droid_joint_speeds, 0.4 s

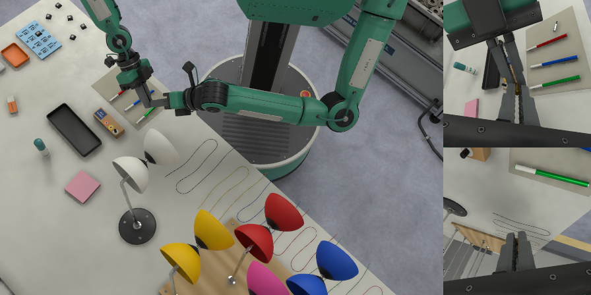R joints 18 104 -69 134 -12 -6 41, 355 -384 120, 54 43 -73, -84 37 -40, 4. L joints 44 -8 -78 90 -126 49 110, 361 -357 134, -10 -82 -57, -48 54 -69, 7. Torso joints 642. Camera 1059 -175 1437, -41 2 -91, -9 99 6

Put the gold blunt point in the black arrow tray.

[0.00, 0.00, 0.00, 0.00, 0.00, 0.00, 0.00, 1.00, 0.00, 0.00, 0.00, 0.00, 0.00, 0.00, 0.00, 0.73, 0.000]
